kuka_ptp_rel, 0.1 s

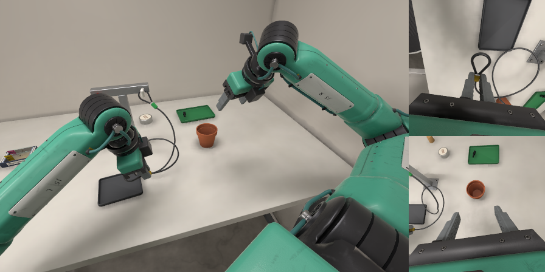R joints 10 83 25 132 -100 99 47, 447 -459 239, 56 -11 -82, -19 -98 0, 70. L joints 72 -5 -63 93 -114 103 153, 496 -187 108, 9 -25 -96, 90 -40 19, 12. Torso joints 514. Base. Head -42 37. Camera 119 -61 499, 60 -53 -60, -67 -75 0

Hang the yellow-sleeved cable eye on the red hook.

R: PTP_REL {A1 -0.01, A2 -0.07, A3 0.02, A4 0.00, A5 -0.04, A6 0.04, A7 -0.03}
L: PTP_REL {A1 2.47, A2 0.49, A3 -1.35, A4 0.07, A5 1.76, A6 -0.77, A7 -2.81}
L: GRIP(0.0)
